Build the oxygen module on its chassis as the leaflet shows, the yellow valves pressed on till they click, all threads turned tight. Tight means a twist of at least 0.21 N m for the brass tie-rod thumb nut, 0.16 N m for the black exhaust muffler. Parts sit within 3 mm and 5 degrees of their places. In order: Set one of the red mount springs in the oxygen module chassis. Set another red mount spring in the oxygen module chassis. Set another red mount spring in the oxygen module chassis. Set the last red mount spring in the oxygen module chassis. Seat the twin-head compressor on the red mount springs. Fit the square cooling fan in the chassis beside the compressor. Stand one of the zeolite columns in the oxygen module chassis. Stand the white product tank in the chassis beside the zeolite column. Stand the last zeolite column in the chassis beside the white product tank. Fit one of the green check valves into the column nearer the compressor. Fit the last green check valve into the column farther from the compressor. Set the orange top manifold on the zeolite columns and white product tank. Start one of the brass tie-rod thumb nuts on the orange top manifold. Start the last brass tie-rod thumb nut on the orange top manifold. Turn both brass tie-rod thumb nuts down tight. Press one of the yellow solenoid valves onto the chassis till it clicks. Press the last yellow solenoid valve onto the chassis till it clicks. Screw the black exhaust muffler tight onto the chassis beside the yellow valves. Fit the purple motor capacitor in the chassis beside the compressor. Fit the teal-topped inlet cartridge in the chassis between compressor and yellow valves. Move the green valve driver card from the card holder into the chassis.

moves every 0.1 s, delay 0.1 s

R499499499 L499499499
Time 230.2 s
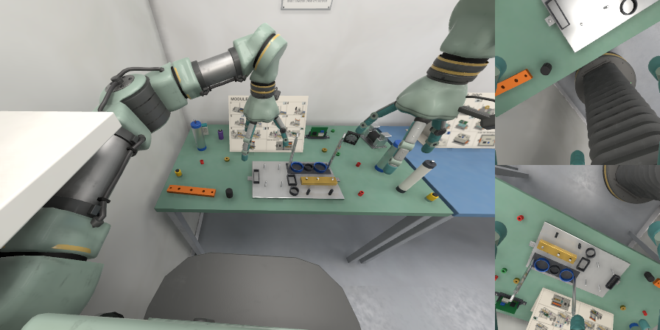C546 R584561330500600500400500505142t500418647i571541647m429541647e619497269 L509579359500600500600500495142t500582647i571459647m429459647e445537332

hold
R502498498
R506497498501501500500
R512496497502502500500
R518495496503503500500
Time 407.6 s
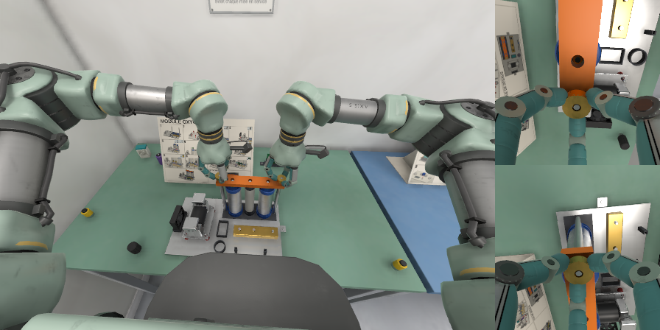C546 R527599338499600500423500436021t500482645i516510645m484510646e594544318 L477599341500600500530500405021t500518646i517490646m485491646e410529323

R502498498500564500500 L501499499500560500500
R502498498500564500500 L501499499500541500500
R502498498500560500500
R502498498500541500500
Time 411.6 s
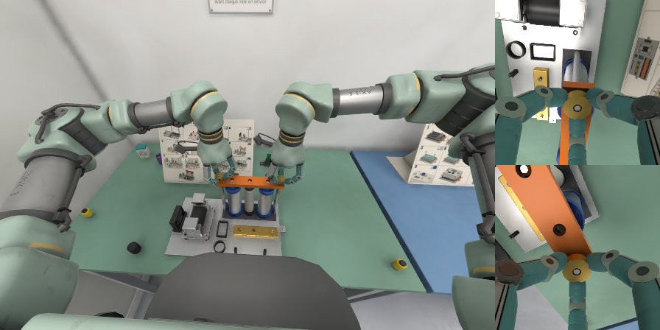C546 R526599338500600500596500530021t500481646i516510646m485509645e592529316 L477599341500600500468500595021t500519646i516490646m484491646e409548325

R500498500500569501500m515490491 L500498499500569501500
R500498500500569500500 L500498499501569500500t500487494
R501498500500569500500 L500498499500569500500
R501498500500569500500 L500498500500569500500
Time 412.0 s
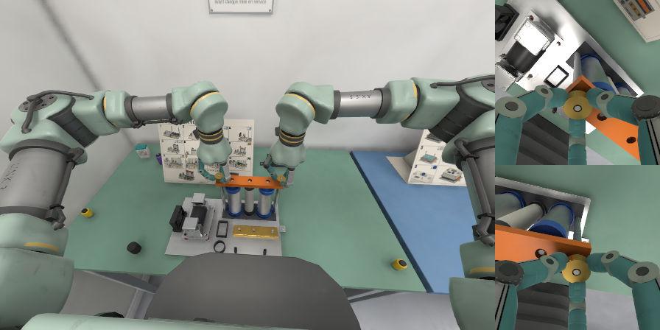C546 R526599338500600500583500444021t500481646i515510646m485509645e593533316 L477599341500600500553500584021t500519646i516490646m484491646e409541325

R501498500500569500500i485488491 L500498500500568500500
R501498500500569500500 L500498500500568500500e502490499
R501498500500569500500 L500498499501569500500
R501498500500569500500 L501498499501569500500i486512491
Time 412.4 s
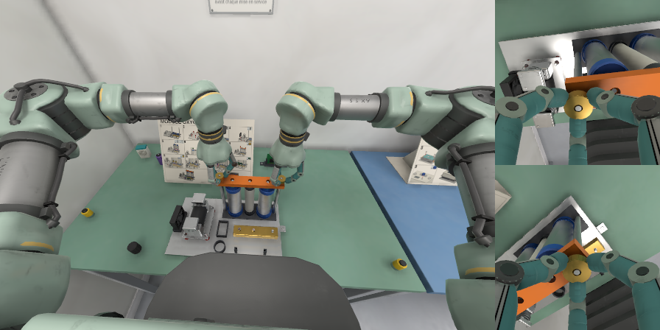C546 R526599338499600500509500400021t500481646i516510646m485509645e594538317 L477599341500600500599500512021t500519646i515490645m484491646e409536324

R502498500500569499500 L501498499500569500500
R502498500500569499500 L501498499500569500500
R502498500500569500500 L501498499500569500500
R502498499500569500500 L501498499501569500500
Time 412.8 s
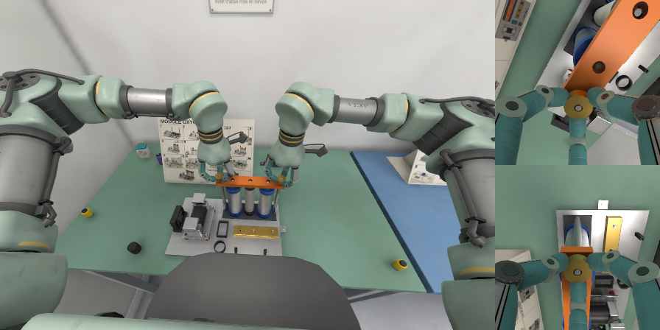C546 R526599338500600500428500430021t500482646i516510646m485510645e594543318 L477600341501600500572500430021t500519646i516491646m485491646e410532323

R502498499500569500500i484487490m514488491 L501498499501569501500
R502498499500569500500 L501498498501569501500
R502498499500565500500 L501498498500565501500m515510491
R502498498500545500500 L501498498500544500500
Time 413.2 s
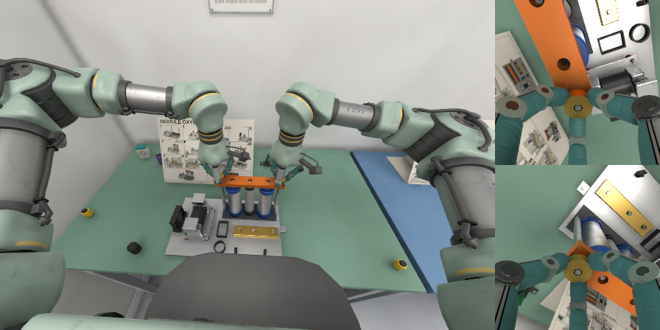C546 R526599338500600500401500510021t500482646i517510646m486510645e593549318 L477600341500600501492501400021t500519646i516491646m485491646e411528322

L501498498500521500500
Lt500491496i491509495m510507495
Ri483488489m513488491
hold
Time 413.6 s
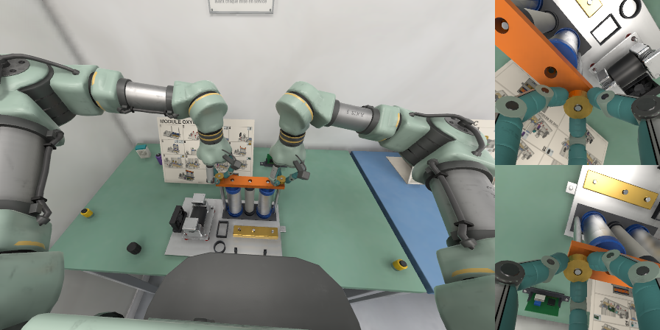C546 R526599338500600500404500529021t500482646i517510646m486510645e593550318 L477599341500600501474501403021t500519646i517491646m484491646e411527322

Lt500490496i490509494
hold
R501498498500486500500t500507497i491493495m506493496 L500498498500486500500t500495498i495505497m505504497
R501498499500463500500t500499500i500500501m501500500 L500498498500463500500t500500499i500500501m501500500
R501498499500442500500t500499500i501500500m499501500 L501498498500443500500t500501500i501499500m499500500
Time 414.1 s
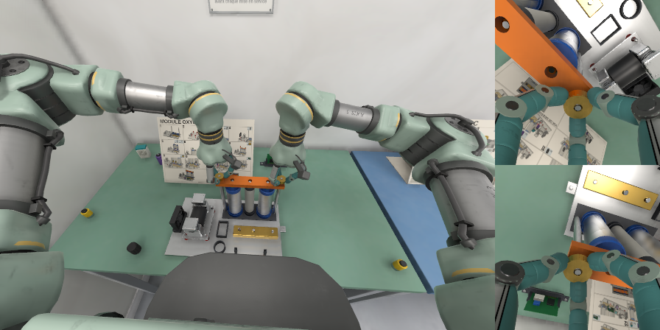C546 R526599338500600500402500519022t500481646i517511646m485509645e593549318 L477599341500600501484501401022t500520646i518491646m485490646e410527322

R501498499501433500500t500498500i502500500m498502500 L501499499500434500500t500503500i502498500m497499500
R501499498501430500500t500497500i503500499m497502500 L501499499500431499500t500504500i502498499m496500499
R501499498501431500500t500494500i505501499m495503500 L500499499500431499500t500505500i504497500m494498500
R501499499500431499500m495502500 L500499499500431499500
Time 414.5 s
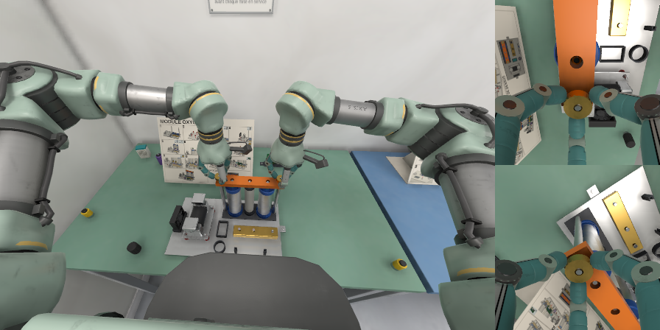C546 R526599338499600501421500439028t500478646i520512646m482512646e594542317 L477599341500600501563500422029t500524646i520489646m481489646e409531323

R500499499500431499500i503501500 L500499499500431500500i503498500
R499499499500431499500 L500498498500431500500i502499500e501517504
R499498498500431500500m498500501 L500498498500431500500
R500498498500431500500 L500499499500431500500
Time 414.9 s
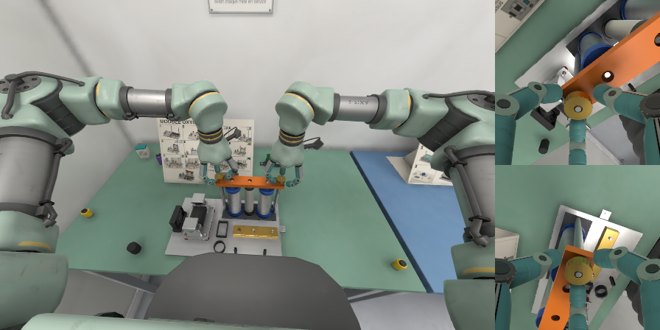C546 R526599338500600500497500400036t500474646i523513646m478513646e593536317 L477599341500600501600500500037t500526646i523487646m477487646e409537324

R500498498500431500500 L500499499500431500500
R500499499500431500500 L501499499500432500500
R500499499500431500500 L500499498500432499500
R501498499500432500500 L500499499500431500500
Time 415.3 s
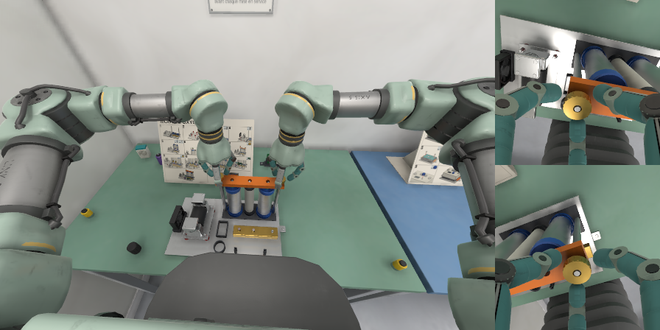C546 R526599338500600500576500435037t500474646i523513646m476513647e592531316 L477599341500600500563500578037t500526646i523487646m477487646e409542325

R501498498500432500500 L500499498500431500500
R500498498500431500500 L501498499500431500500
R500499499500431500500 L501498499500432500500
R500499499500431500500 L500498499500431500500
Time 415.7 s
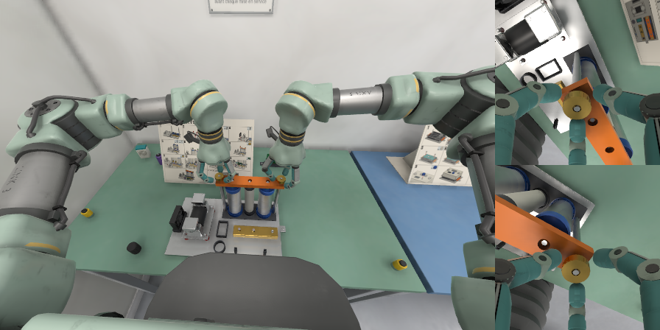C546 R526599338500600500598500518037t500474646i523513646m476513647e592527315 L477599341500600500479500598037t500526646i523487646m477487646e409547325

R500499499500431500500 L500499499500431500500
R500499498500431500500t500504501i494497501m505498500 L500499498500431500500t500493500i493504500m504502500
R500498499500431500500i492496501 L500499498500432500500t500491500i492504500
R500499499500432500500t500505500i496498500m505498500 L500499498500432500500t500496500i496502500m504502500
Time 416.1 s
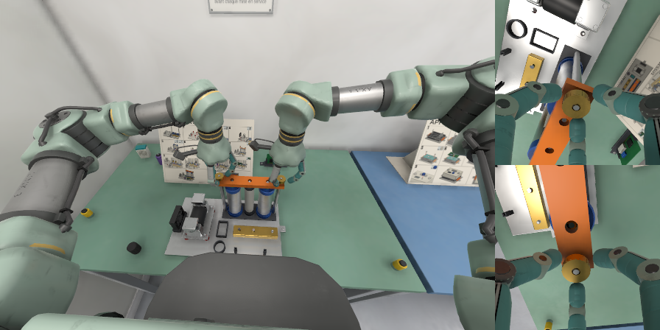C546 R526599338500600500548500588033t500476647i521512647m478512647e591524315 L477599341500600500411500545031t500523646i520489647m479488647e410554326

R500498499500432500500t500506500i496498500m505497500 L501499499500432500500t500499500i496502500m504503500e507522502
R501499499500458500500t500504498i496497498m504498498 L501499499t500501500i500499500m504503500
R501499499500505500500t500508496i488493494m510494495 L501499499500505500500t500497499i495502498m503502498
R501499499500545500500t500513493i482488489m515491491 L500499499500546500500t500491497i489506495m509505495
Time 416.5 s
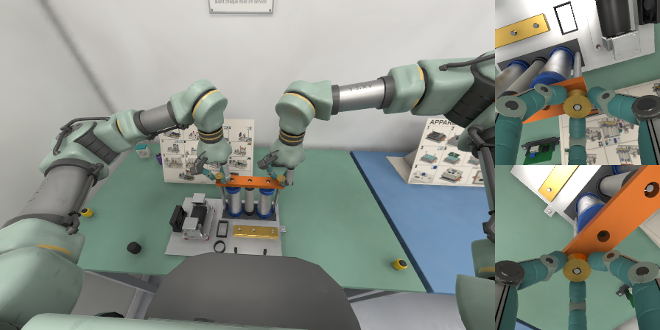C546 R526599338500600500481500598023t500480647i517511647m484510646e590523314 L477599341500600500402500478025t500521646i518490647m482490647e411558326

R501498498500564500500t500515493i481488489m515490491 L500499499501565500500t500489495i487508493m512507493
R500498498500568500500t500510495i487492493m508494495 L500498499501568500500i488509493m511506494
R500498498500569500500t500512495i485491492m510493494 L500498499501568500500t500489495i487511492m513507493
R500498499500569500500t500513494i484490491m512492493 L500498499500569500500t500488494i485512491m514508492
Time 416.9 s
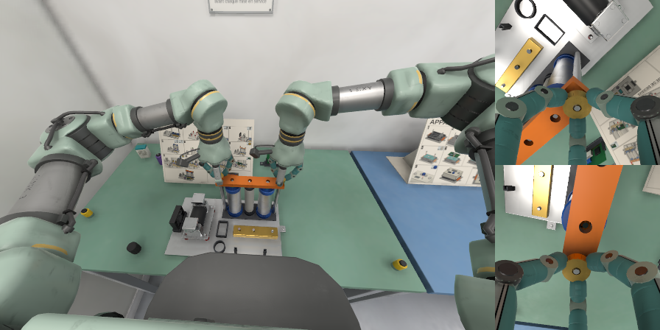C546 R526599338500600500556500583021t500480646i515509646m485509645e591525315 L477599341500600501416500554021t500518646i516489646m484491645e409551326

R500498499501569500500t500514493i482489489m514490491 L500498499500569500500t500487494i484513490m516509491
R500498499501569500500m514490492 L500498499500569500500
R500498499501569500500i483489490 L500498499501569500500
R500498500500569501500e502515503 L500498499501569500500i484514490
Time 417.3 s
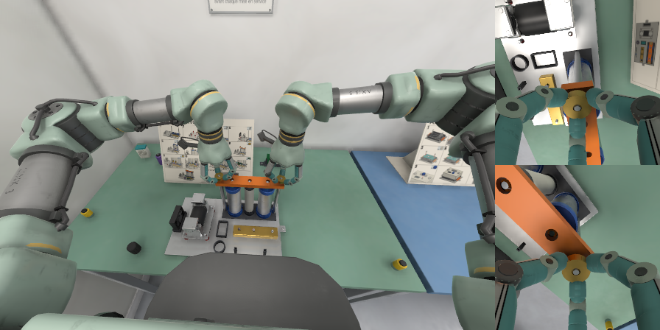C546 R526599338500600500600500508020t500480646i514510646m485509645e592529316 L477599341500600500490500599021t500518646i516490646m484491645e409544325

R500498500500569501500 L500498499501569500500
R500498500500569500500 L500498499500568500500
R500498500500569500500 L500498500500568501500
R500498500500569500500i484487490 L500498500500569501500
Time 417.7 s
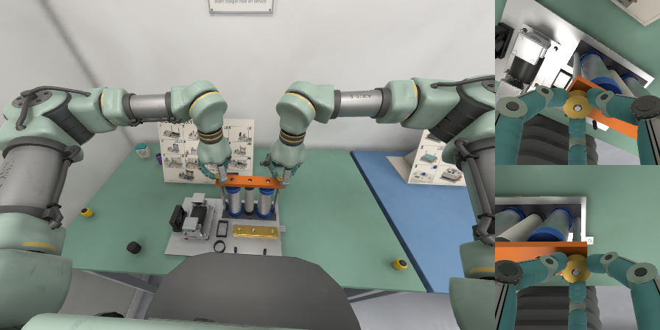C546 R526599338500600500569500428020t500481646i514510646m484509645e593534317 L477599341500600500570500571021t500518646i516490646m484491645e409538324

R500498500501569500500 L500498500500569500500
R500498501501569500500 L501498499500569500500t500486493i486514490m516508492e501492499
R501498501500569500500 L501498499500569500500
R501498501500569500500 L501498499501569500500
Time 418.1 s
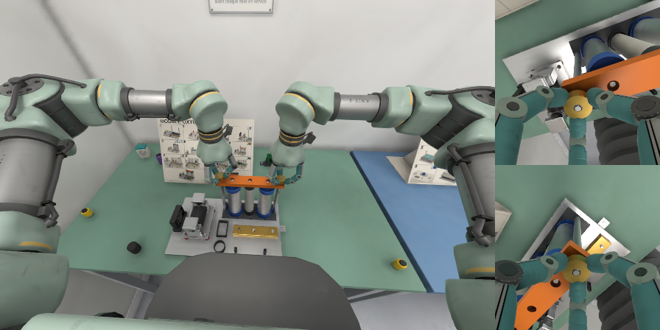C546 R526599338500600500487500401020t500481646i515510646m485510645e594538317 L477599341500600500599500490021t500519646i516491646m484491645e409534324

R501498501500569500500 L501498499500569500500
R501498500500569500500 L501498499500569500500
R502498500501569500500 L501498499500569500500
R502498500500569500500 L501498499501569500500
